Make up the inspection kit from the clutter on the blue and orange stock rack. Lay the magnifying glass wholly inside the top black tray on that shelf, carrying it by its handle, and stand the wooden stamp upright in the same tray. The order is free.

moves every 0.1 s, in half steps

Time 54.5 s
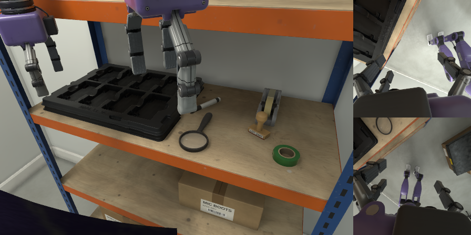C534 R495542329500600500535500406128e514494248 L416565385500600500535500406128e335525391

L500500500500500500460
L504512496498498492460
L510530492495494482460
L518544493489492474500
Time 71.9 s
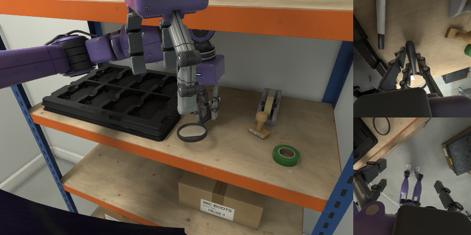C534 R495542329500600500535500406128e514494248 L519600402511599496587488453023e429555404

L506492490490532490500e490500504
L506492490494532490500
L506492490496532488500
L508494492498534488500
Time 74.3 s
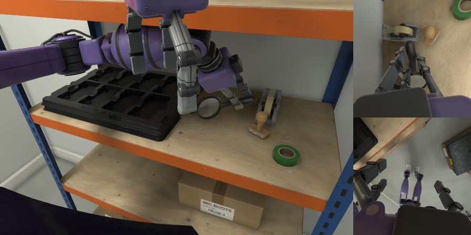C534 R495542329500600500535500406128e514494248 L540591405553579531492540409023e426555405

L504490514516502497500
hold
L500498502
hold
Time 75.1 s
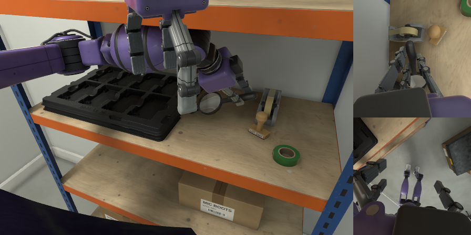C534 R495542329500600500535500406128e514494248 L540590407555576536492548412023e426554406

Le502522494
Le506548486
Le509560480
Le511562476
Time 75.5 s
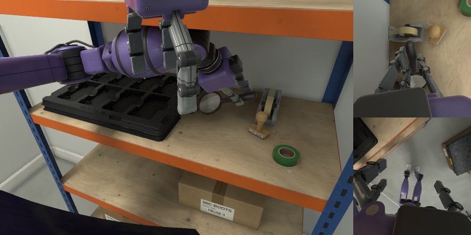C534 R495542329500600500535500406128e514494248 L540590407555576536492547412023e427563403

Le513562472
L500500498e517562467
Le513546472
hold
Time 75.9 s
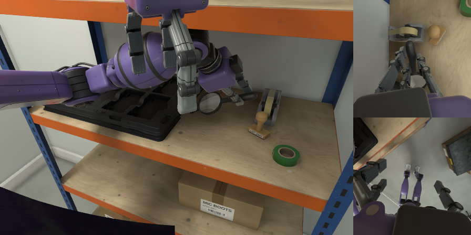C534 R495542329500600500535500406128e514494248 L540590407555576536492547412023e429575397

L500500500
hold
hold
L498498502
L483488517506502502500
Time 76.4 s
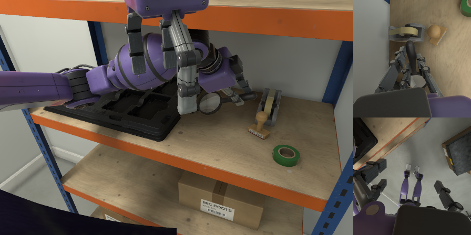C534 R495542329500600500535500406128e514494248 L540590407554576536492548412023e429575397

L465478535512504504500
L448474546514504506500
L438476552514504508500
L430486556514504512500
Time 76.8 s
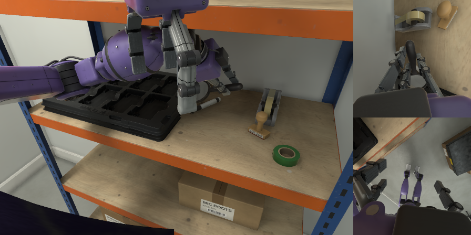C534 R495542329500600500535500406128e514494248 L530585416553574542487555418023e420570402

L424498557512502512500
L418506553508502514500
L416510549505500516500
L416512545503500518500
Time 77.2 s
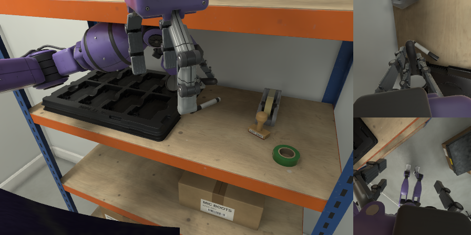C534 R495542329500600500535500406128e514494248 L514585427547576546481559422023e404564407

L415516539501498520500
L415518531497498520500
L415520519493498520500
L416526503487496520500
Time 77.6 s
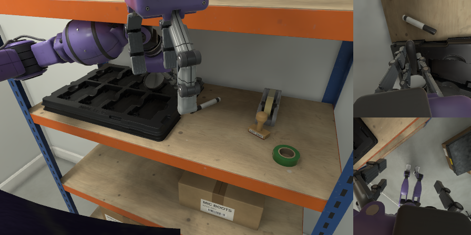C534 R495542329500600500535500406128e514494248 L493589434535583545473554420023e390558409

L420532485483496517500e454498496
L431532464477496515500
L442526448471498515500
L460520447469498515500
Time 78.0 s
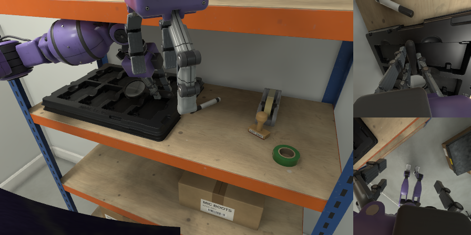C534 R495542329500600500535500406128e514494248 L478595428524592531469537412023e381558408

L476516451469498515500
L485514461469500515500
L489514472469500515500
L495512484470500513500e522490505
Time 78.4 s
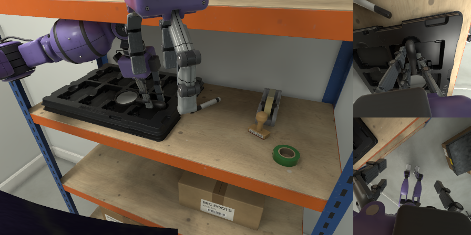C534 R495542329500600500535500406128e514494248 L474598420515598512467517407023e384559408

L498510494474500511500e518478507
L500502498486500508500e514478506
L500500498
L500500498500500500500
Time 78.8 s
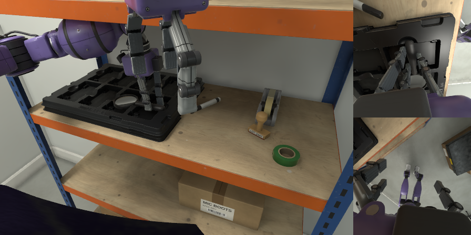C534 R495542329500600500535500406128e514494248 L473600418508600497467500406023e386555409

L500500500
L500500502500500500519
hold
L500500500
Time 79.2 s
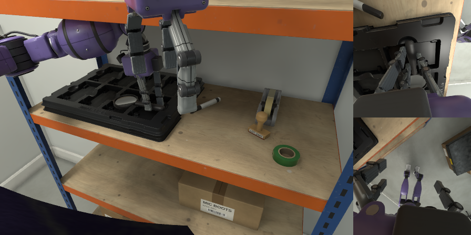C534 R495542329500600500535500406128e514494248 L473600418509600497467500406023e386556409

hold
hold
hold
L500500500502500498500
